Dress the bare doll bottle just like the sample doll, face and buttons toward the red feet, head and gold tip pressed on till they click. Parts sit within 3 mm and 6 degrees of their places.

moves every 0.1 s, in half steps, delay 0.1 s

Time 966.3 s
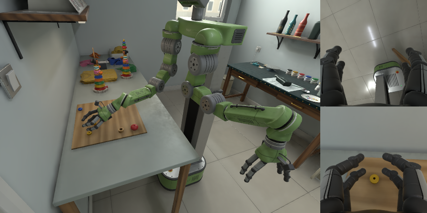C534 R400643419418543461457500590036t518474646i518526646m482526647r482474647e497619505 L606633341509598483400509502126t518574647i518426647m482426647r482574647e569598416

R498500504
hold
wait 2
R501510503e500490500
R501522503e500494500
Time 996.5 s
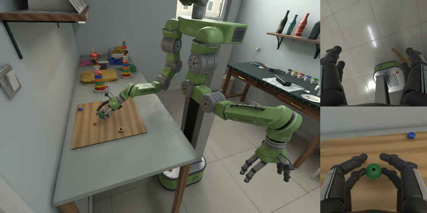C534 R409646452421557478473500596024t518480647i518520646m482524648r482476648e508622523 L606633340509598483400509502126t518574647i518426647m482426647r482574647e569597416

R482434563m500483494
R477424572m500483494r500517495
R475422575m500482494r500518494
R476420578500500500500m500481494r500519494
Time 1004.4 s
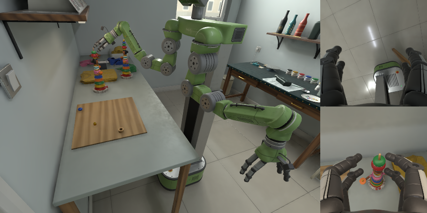C534 R383571558420556479474500597044t518470647i518531647m482530646r482470646e480593553 L606633341509598483400509501126t518574647i518426647m482426647r482574647e569596416

R515560419500502500500t500506499i500493499m500493499r500507499
R501572419t500501500i500498500m500499500r500501500
R496576420498502499500
R491576420
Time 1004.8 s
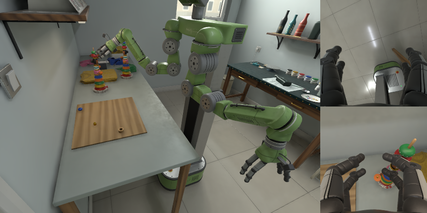C534 R387582541419556481476500597034t518475646i518525646m482525646r482475646e489603544 L606633341509598483400509501126t518574647i518426647m482426647r482574647e569596416

R489576421500502500500
R483574422499504502500t500499500i500501500
R479574422499506502500
R473574424501506503500
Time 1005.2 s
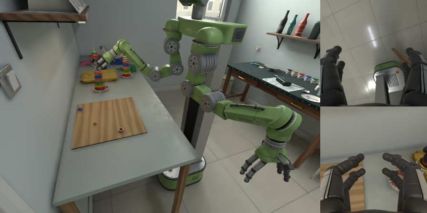C534 R385596526419556482478500598037t518474647i518526646m482527646r482473646e495612537 L606633341509598483400509502126t518574647i518426647m482426647r482574647e569596416

R469572424500508504500
R465572426499510506500
R462572427499510506500
R461570426499510506500
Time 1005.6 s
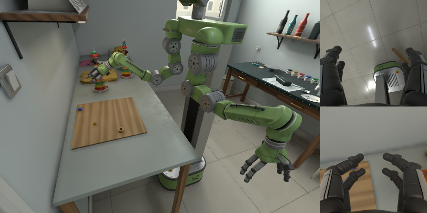C534 R377614508417554488485499599038t518473647i518527646m482527646r482473646e495617531 L606633341509598483400509502126t518574647i518426647m482426647r482574647e569596416

R461568426497510505500
R460570428497510505500
R461570429500510504500
R464566432500510504500
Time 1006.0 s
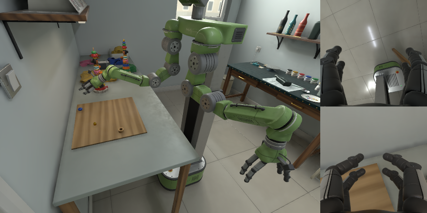C534 R370627494415551493491500600038t518473647i518527646m482527646r482473646e490619525 L606633341509598483400509502126t518574647i518426647m482426647r482574647e569596416

R468554442498508504500
R477540458498506504500
R486524476
R495510493499502502500
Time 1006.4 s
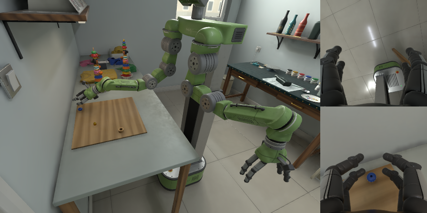C534 R362640480413549498498500600038t518473647i518527646m482527646r482473646e484619517 L606633340509598483400509502126t518574647i518426647m482426647r482574647e569596416

hold
R501498503
hold
R499504502
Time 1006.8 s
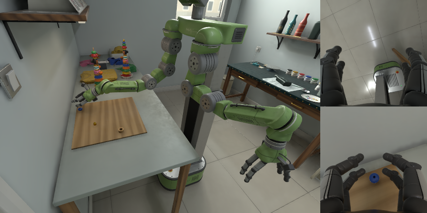C534 R361642478412548500499500600038t518473647i518527646m482527646r482473646e483619516 L606633341509598483400509502126t518574647i518426647m482426647r482574647e569596416

R501514503
R500526504
R500538504
R501542503
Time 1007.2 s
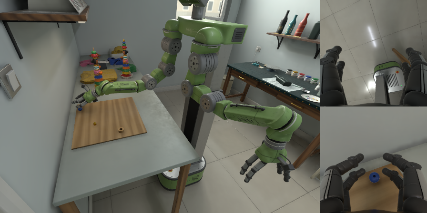C534 R361646477412548500499500600038t518473647i518527646m482527646r482473646e483619516 L606633340509598483400509502126t518574647i518426647m482426647r482574647e569596416

R502536501
R502524501t500505500i500496500m500496500r500504500
R501516503t500510500i500490500m500490500r500510500
R501512503t500502499i500497499m500497499r500503499
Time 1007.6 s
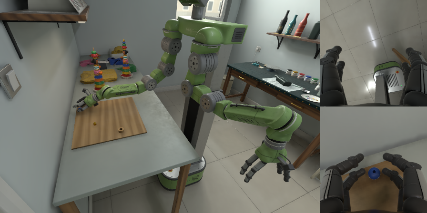C534 R361653477412548500499500600038t518473647i518527646m482527646r482473646e483621516 L606633341509598483400509502126t518574647i518426647m482426647r482574647e569596416

R501508503t500505498i500492498m500493498r500507498
Rt500503498m500494498r500506498
Rt500505499i500494499m500493499r500507499
hold
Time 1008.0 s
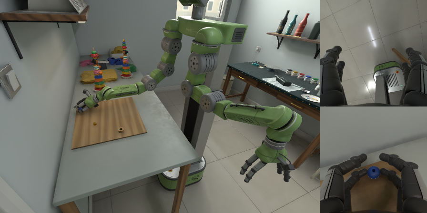C534 R361655477412548499499500600022t518481645i518518645m482521646r482478646e483621516 L606633341509598483400509502126t518574647i518426647m482426647r482574647e569596416

hold
R501498503
R501494503
R501488503
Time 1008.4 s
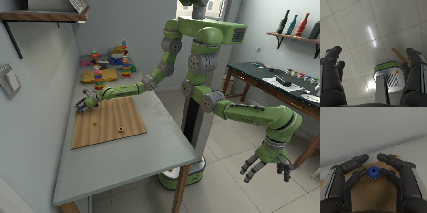C534 R361655478412548500499500600016t518483645i518515645m482521646r482479646e483621516 L606633340509598483400509502126t518574647i518426647m482426647r482574647e569596416

R501480503
R502474501
R500468500
R500470500
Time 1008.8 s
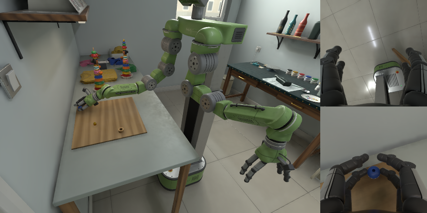C534 R361652478412548500499500600016t518483645i518515645m482521646r482479646e483620516 L606633341509598483400509502126t518574647i518426647m482426647r482574647e569596416

R501484503
hold
hold
hold
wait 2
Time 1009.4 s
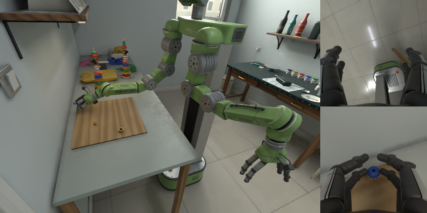C534 R361648478412548500499500600016t518483645i518515645m482521646r482479646e483620516 L606633340509598483400509502126t518574647i518426647m482426647r482574647e569596416

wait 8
R505486512
R509472525
R515452543498500499500
R519434556
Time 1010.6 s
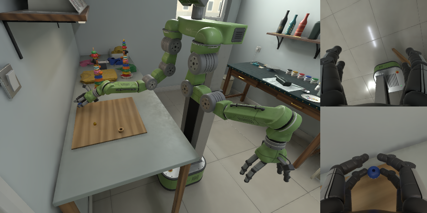C534 R362644481412548499499500600016t518483645i518515645m482521646r482479646e484620517 L606633340509598483400509502126t518574647i518426647m482426647r482574647e569596416

R523422567
R522418572
R524416573e514498524
R524416573
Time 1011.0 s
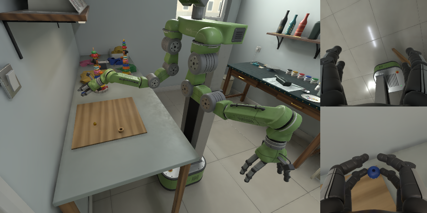C534 R366630492413548499499501600016t518483645i518515645m482521646r482479646e489620523 L606633341509598483400509502126t518574647i518426647m482426647r482574647e569596416

R524416573
R523414574
R523416574
R523416574
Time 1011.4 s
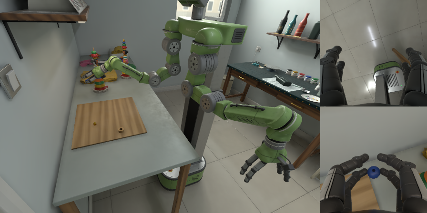C534 R372611509412548499499501600016t518483645i518515645m482521646r482479646e491618528 L606633340509598483400509502126t518574647i518426647m482426647r482574647e569597416

R523416574
R522416576
R521418578
R520420577
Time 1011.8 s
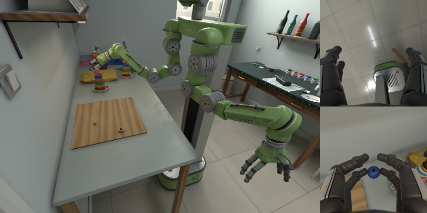C534 R376593524412548499499501600016t518483645i518515645m482521646r482479646e490613533 L606633341509598483400509502126t518574647i518426647m482426647r482574647e569597416

R517420578
R516422579e471460532
R514424583e467460535
R510428585
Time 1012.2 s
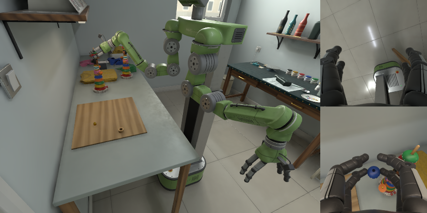C534 R379578539413548499499501600016t518483645i518515645m482521646r482479646e486605538 L606633341509598483400509502126t518574647i518426647m482426647r482574647e569596416

R506434585500500500500
R502442579
R502456563
R502472542
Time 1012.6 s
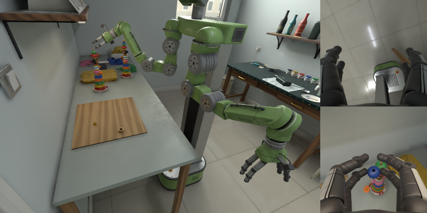C534 R381563557413549499499500600016t518483645i518515645m482521646r482479646e480596547 L606633341509598483400509502126t518574647i518426647m482426647r482574647e569596416

R500486521
R502494505
hold
hold
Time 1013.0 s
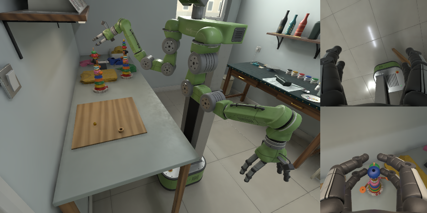C534 R381561561413549499499500600016t518483645i518515645m482521646r482479646e479593550 L606633341509598483400509502126t518574647i518426647m482426647r482574647e569596416

hold
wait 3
R487500502
R474502502
R465506501
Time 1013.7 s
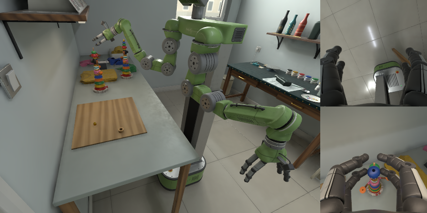C534 R380561561413548499499500600016t518483645i518515645m482521646r482479646e478592550 L606633341509598483400509502126t518574647i518426647m482426647r482574647e569596416

R462506502
R469508503500500500500
R480508503
R492510502
